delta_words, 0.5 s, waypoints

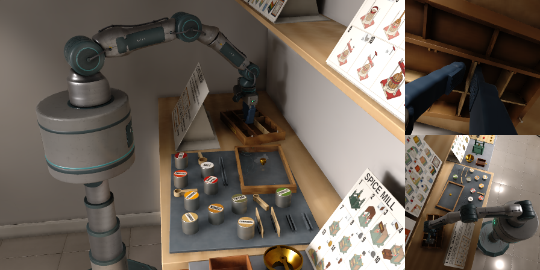R 183 816 1833, -1 100 5, -30 -5 95, 14. Base. Camera 847, -2 43 90, 100 4 0

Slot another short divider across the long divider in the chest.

R left 1 up 45 near 9 cw 2 B500500500
